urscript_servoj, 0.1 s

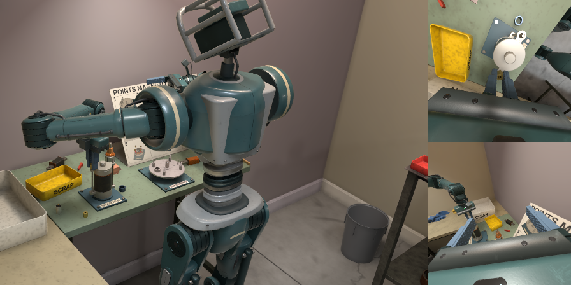R joints 27 11 2 94 90 -79 120, 527 -99 1145, 27 96 -7, 96 -27 6, 110. L joints 72 58 -90 117 -105 81 -15, 388 238 969, 0 0 -100, -96 -26 0, 12. Torso joints 508. Base. Camera -1000 974 1891, 65 -61 -46, -64 -76 11
servoj([0.4652, 0.1969, 0.0302, 1.6475, 1.5630, -1.3869, 2.0867]) # right
rq_move(0) # right
servoj([1.2590, 1.0170, -1.5622, 2.0361, -1.8369, 1.4184, -0.2656]) # left
rq_move(226) # left
set_torso([0.508])
set_base([0.000, 0.000, 0.0000])

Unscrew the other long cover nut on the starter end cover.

servoj([1.2211, 1.0211, -1.5168, 2.0343, -1.8411, 1.4300, 0.2016]) # left
rq_move(254) # left
